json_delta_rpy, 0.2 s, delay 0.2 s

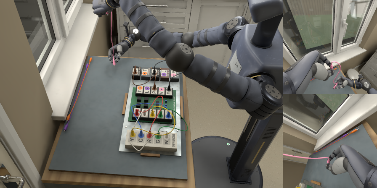R 668 -213 95, -6 99 -11, 95 2 -31, 0, tips 15 38 124, 16 59 125, 6 45 63, -10 41 57, -22 41 51. L 672 -159 412, -5 -60 -80, -99 14 -4, 0, tips 15 -37 124, 16 -59 126, 7 -45 63, -10 -43 56, -22 -42 51. Base. Camera 445 889 977, 5 -70 -71, -100 -8 1

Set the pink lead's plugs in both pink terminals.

{"right": {"position": {"x": -1.6, "y": -2.7, "z": 15.4}, "rotation": {"roll": -2.5, "pitch": -1.9, "yaw": 2.4}}, "left": {"position": {"x": -2.3, "y": 20.0, "z": -2.6}, "rotation": {"roll": 0.9, "pitch": 0.5, "yaw": 0.3}}}
